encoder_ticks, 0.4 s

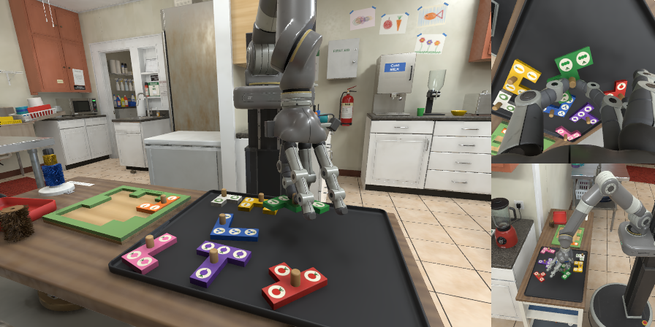R joints -24 41 -9 114 9 28 -33, 540 149 97, 4 2 -100, 87 49 5, 8, tips 0 -18 175, 30 111 168, 0 13 178, -30 111 168. Torso joints 902. Base. Camera 1045 170 292, -94 -24 -25, -24 97 -3
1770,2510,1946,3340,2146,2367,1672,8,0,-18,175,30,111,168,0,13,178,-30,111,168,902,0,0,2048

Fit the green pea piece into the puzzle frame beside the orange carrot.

1992,2498,2006,3355,2086,2358,1449,0,0,-1,167,30,100,174,0,-14,163,-30,100,175,902,0,0,2048
